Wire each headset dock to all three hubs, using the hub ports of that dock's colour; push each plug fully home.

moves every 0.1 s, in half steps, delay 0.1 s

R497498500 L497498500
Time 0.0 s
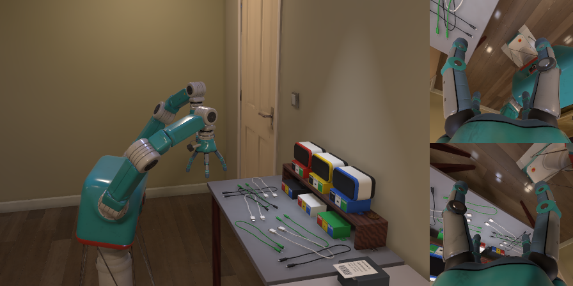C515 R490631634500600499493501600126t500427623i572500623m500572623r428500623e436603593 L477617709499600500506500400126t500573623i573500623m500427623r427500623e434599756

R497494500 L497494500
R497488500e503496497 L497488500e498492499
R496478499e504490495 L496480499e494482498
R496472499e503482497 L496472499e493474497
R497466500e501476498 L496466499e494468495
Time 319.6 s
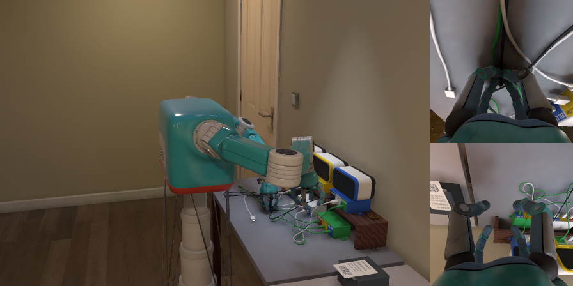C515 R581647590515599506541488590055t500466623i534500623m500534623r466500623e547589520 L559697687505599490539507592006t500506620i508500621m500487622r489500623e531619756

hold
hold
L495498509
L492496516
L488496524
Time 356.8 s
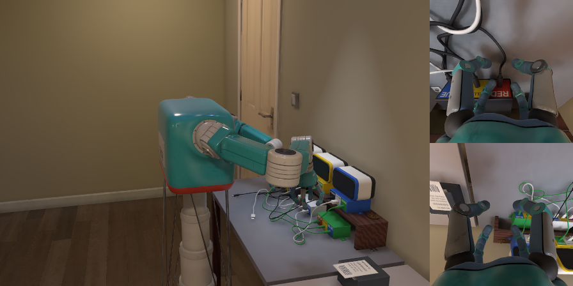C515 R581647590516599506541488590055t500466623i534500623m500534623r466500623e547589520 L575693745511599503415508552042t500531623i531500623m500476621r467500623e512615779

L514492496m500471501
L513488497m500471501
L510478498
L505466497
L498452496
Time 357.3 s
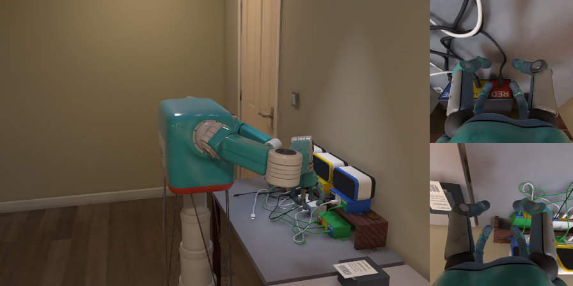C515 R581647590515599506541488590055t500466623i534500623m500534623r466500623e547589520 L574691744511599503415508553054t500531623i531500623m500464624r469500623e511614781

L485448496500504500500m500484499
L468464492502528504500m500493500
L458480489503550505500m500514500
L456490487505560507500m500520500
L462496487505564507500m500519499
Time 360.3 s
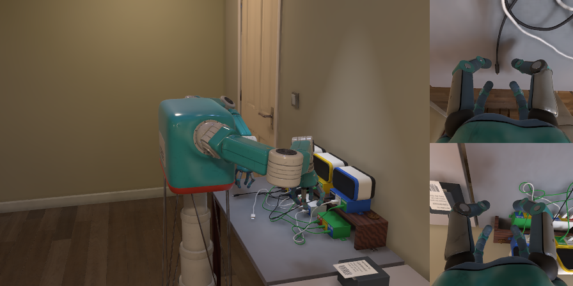C515 R581647590515599506541488590055t500466623i534500623m500534623r466500623e547589520 L530685728488599499582509443049t500531623i531500623m500469623r469500623e509599787

L497504497
hold
hold
L491506508500490497500t500495500i496500500m500505500r504500500
L484514513501482493500r509500500
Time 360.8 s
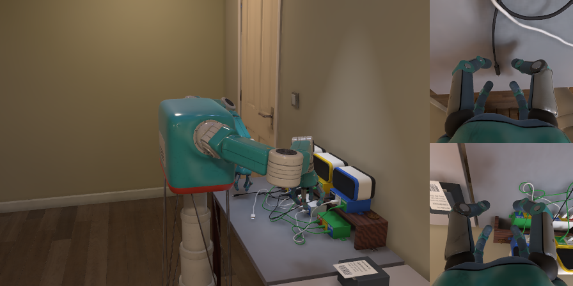C515 R581647590515599506541488590055t500466623i534500623m500534623r466500623e547589520 L528688728489599498580508441047t500530623i530500623m500470623r470500623e508600787

L483512512502482494500t500495500i496500500m500505500r504500500
L488508508501488496500t500495500i496500500m500505500r504500500
L495512503500494497500t500495500i496500500m500505500r504500500
L497522500i496500500
L500530500t500497499i496500499m500505498r504500499
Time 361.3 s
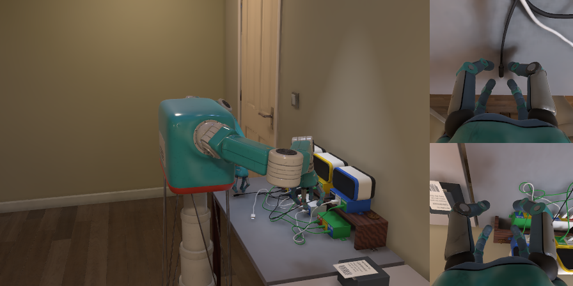C515 R581647590515599506541488590055t500466623i534500623m500534623r466500623e547589520 L526692730493600498586505449032t500522623i524500623m500477623r477500623e504603789

L500530500t500490496i485500494m500516493r514500494
L499518502t500498499i497500499m500504499r503500499
Lt500494498i491500497m500509497r509500497
L498498499t500505502i506500503m500492503r493500503
Lt500505502m500493503
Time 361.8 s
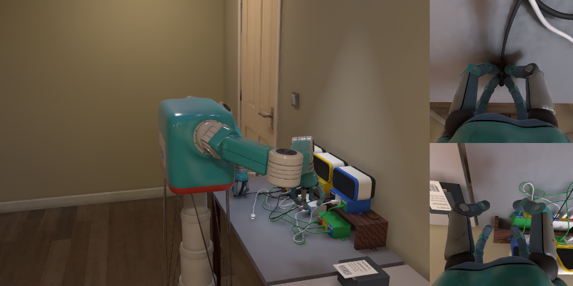C515 R581647590515599506541488590055t500466623i534500623m500534623r466500623e547589520 L526697730493600498586505449017t500516621i515500620m500486620r485500620e504606788

Lm500492503r493500503
Lt500498501i499500501m500501501r501500501
L498502499i497500501m500504501
L498504499t500495500i496500500m500505500r505500500
L498502499502500501500t500495500i495500500m500505500r505500500
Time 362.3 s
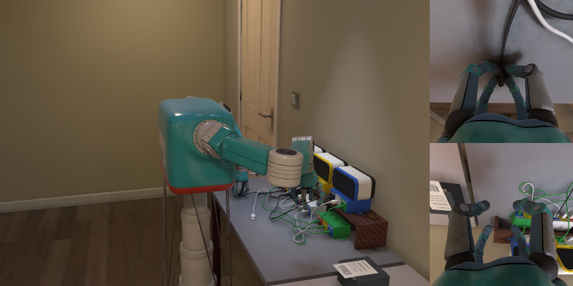C515 R581647590515599506541488590055t500466623i534500623m500534623r466500623e547589520 L526697730493600498586505449022t500517623i518500623m500483624r482500623e505606787

Li495500500m500506499
Lt500496500r505500500
L496502502t500496500i495500500m500500499r500500499
Lt500496500i495500500r500500499
L496500502t500496500i495500500
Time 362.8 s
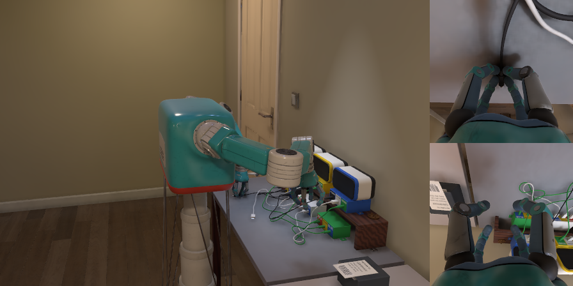C515 R581647590515599506541488590055t500466623i534500623m500534623r466500623e547589520 L526697730493600498586505449014t500511623i512500623m500484623r484500623e505606787

Lt500500499i499500500m500502500r502500500
Lt500490494i484500491m500518492r517500492
Lt500480486i471500478m500531480r530500480
Lt500474480i465500467m500536469r536500469
Lt500476481i467500469m500534470r534500470
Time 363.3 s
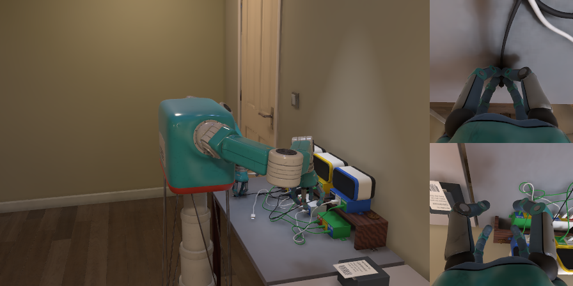C515 R581647590515599506541488590055t500466623i534500623m500534623r466500623e547589520 L526697730493600499586506449005t500507620i507500621m500488622r488500622e505606787

Lt500479484i469500471r534500471
L498494499m500534471
L498486499
L500472500t500479484
L500462500
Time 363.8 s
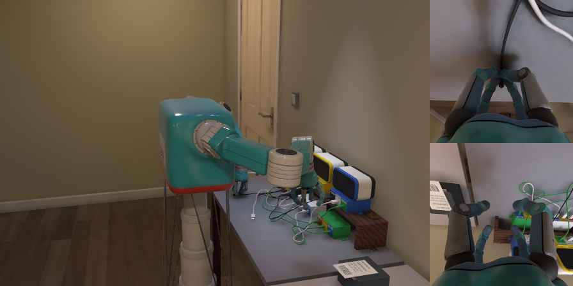C515 R581647590515599506541488590055t500466623i534500623m500534623r466500623e547589520 L526695730492600498586506449004t500506620i507500621m500488622r488500622e505604788

L500472500
hold
hold
hold
L503470505500498500500
L511448514500494500500
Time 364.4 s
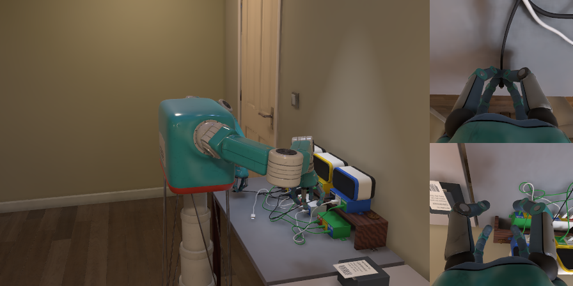C515 R581647590515599506541488590055t500466623i534500623m500534623r466500623e547589520 L526691730492600498586506449004t500506620i507500621m500488622r488500622e504601789

L524460525503472497500
L533484532505448497500
L538490529505436497500
L538488520504434495500e500494500
L535484513504434495500
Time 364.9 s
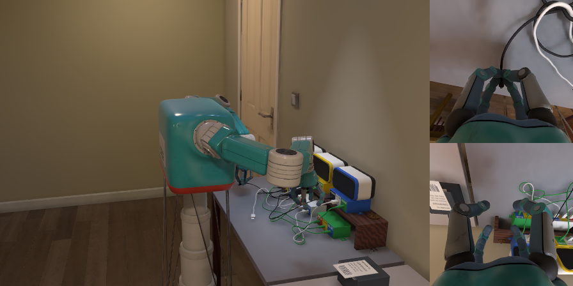C515 R581647591515599506541488590055t500466623i534500623m500534623r466500623e547589520 L534683737495600499599505486004t500506620i507500621m500488622r488500622e502596791

L534482509504434495500
L531482507504436495500
L529484506504436495500
L527482504502434494500
L527482501501434496500
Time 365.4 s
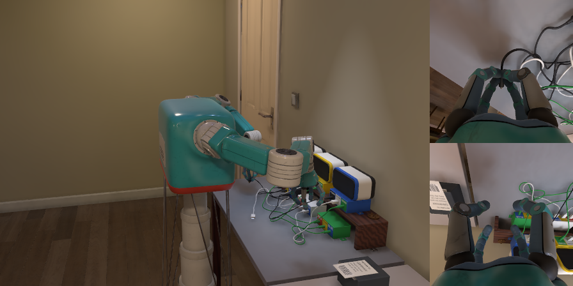C515 R581647590515599506541488590055t500466623i534500623m500534623r466500623e547589520 L543679739499600501589500546004t500506620i507500621m500488622r488500622e503596791

L526482503501436496500
L526482503499436494500
L527482501499434494500
L527484501499434494500
L526484503499434494500
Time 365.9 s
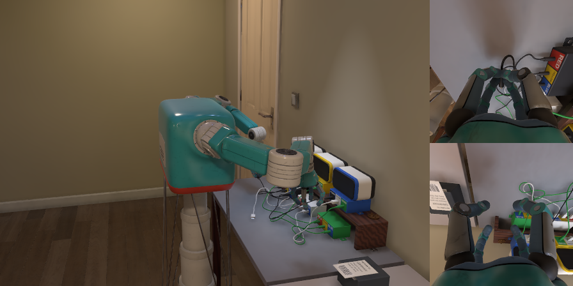C515 R581647590515599506541488590055t500466623i534500623m500534623r466500623e547589520 L551675740503600501546498589004t500506620i507500621m500488622r488500622e504597790

L526482503499434494500e508498496
L526482503498436493500e509498495
L529482503498436493500e508500496
L530482504497434495500
L530482504495434493500
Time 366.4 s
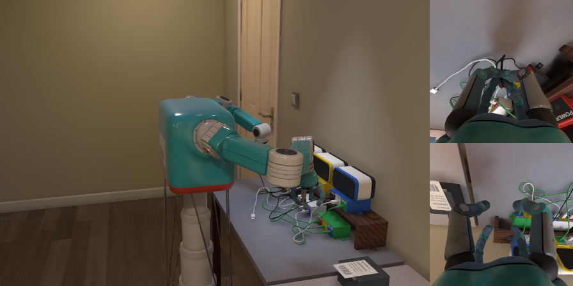C515 R581647590515599506541488590055t500466623i534500623m500534623r466500623e547589520 L559671741507600502486499599004t500506620i507500621m500488622r488500622e506597789

L532482505495434493500
L535484505495436493500
L539486506495436493500
L543486507495436493500
L552490512495446493500
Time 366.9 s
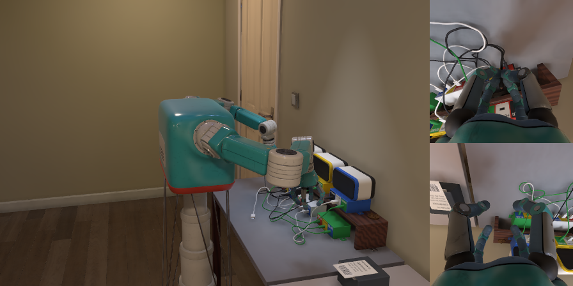C515 R581647590515599506541488590055t500466623i534500623m500534623r466500623e547589520 L569668742511599503431505573004t500506620i507500621m500488622r488500622e510599786

L561496514497458495500
L558500514497476497500
L548500511498492499500
L526500506
hold
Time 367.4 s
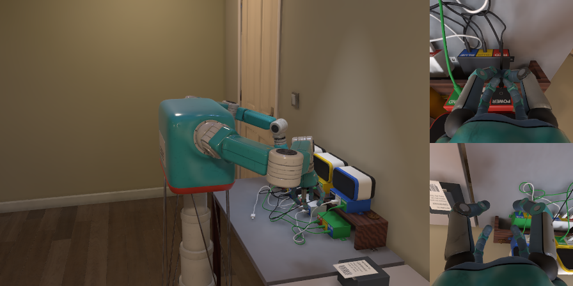C515 R581647590515599506541488590055t500466623i534500623m500534623r466500623e547589520 L583668746512599503415509552004t500506620i507500621m500488622r488500622e516602781

L499496502
hold
L500496500
L507496501501500496500
L513498503502498491500
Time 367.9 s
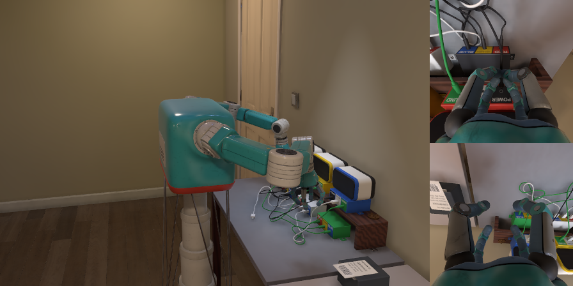C515 R581647590515599506541488590055t500466623i534500623m500534623r466500623e547589520 L584667746513599503415509552004t500506620i507500621m500488622r488500622e516602781

L513500503
L510502503
L509502502
L506500502
L506496502
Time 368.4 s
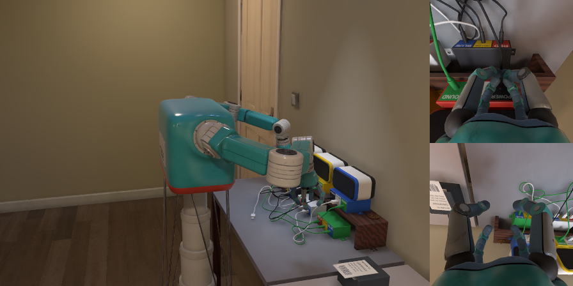C515 R581647590515599506541488590055t500466623i534500623m500534623r466500623e547589520 L588668747516599504415512552004t500506620i507500621m500488622r488500622e517602780

L506492502
L510490503
L515490504
L518490507
L523490506
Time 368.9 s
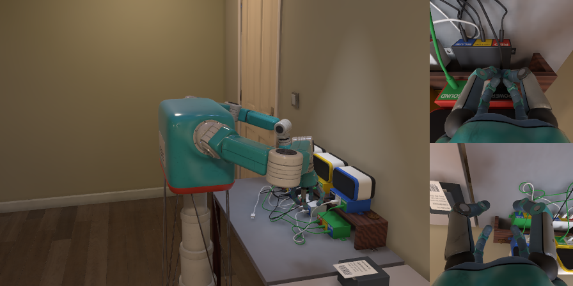C515 R581647590516599506541488590055t500466623i534500623m500534623r466500623e547589520 L588668747515599504415511552004t500506620i507500621m500489622r488500622e518602779

L525490507
L525492507e509490495
L526490509500500500500
L525488507499500504500
L519490505
